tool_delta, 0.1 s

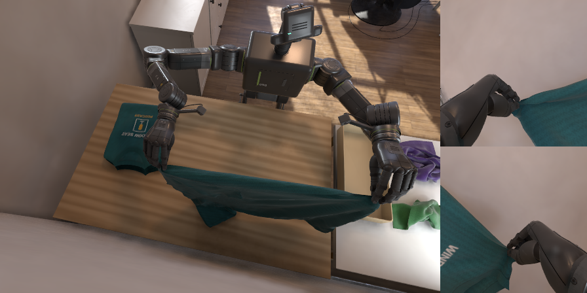R -184 659 229, -13 67 -73, -12 -74 -66, 0, tips 15 40 124, 22 52 126, 2 47 125, -13 47 122, -28 49 110. L 373 555 110, -17 56 -81, 12 83 55, 0, tips 14 -42 124, 21 -55 127, 4 -55 126, -13 -47 121, -28 -49 109. Base. Camera 1070, -1 92 40, 100 1 0

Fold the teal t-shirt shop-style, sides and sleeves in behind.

R500474498504500500500t505537480i497475488m503490494r500500500l500500500 L499525494494500500501t505464480i498523489m501512494r500500500 B500500500
